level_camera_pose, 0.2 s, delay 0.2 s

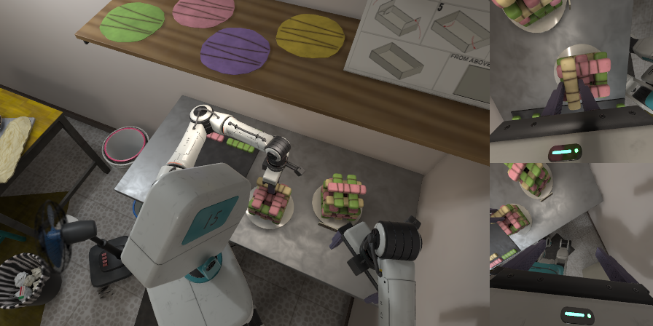R 234 764 141, 0 100 0, 45 0 -89, 128. L 77 1034 501, 0 100 0, -40 0 -92, 36. Base. Camera 1175, -3 86 50, 100 3 0
R558691285500600500545500411128 L519759375500600500460500408036 B500500500

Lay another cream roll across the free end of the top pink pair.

L518751378
